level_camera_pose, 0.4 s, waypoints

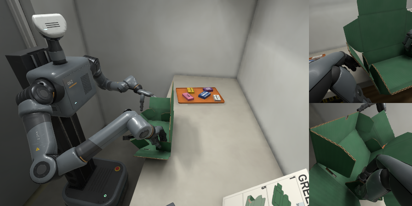R 8 590 556, 36 93 -8, 22 0 97, 0, tips 15 38 123, 24 51 124, 6 51 123, -13 51 120. L -48 566 849, 16 84 -52, -95 27 14, 96, tips 16 9 123, 29 -103 125, 6 -103 125, -18 -103 121. Base. Camera 1483, -1 53 85, 100 3 0
R502648389536593492522500597000t500500500i500500500m500500500r500500500 L488641462516584448405527514096t500500500i500500500m500500500r500500500 B500500500

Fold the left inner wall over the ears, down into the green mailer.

R502653389533594492522500597000t506531485i499482491m500494497r500495498 L488642461516584448404527513090t500495501i500502500m500503500r500503500
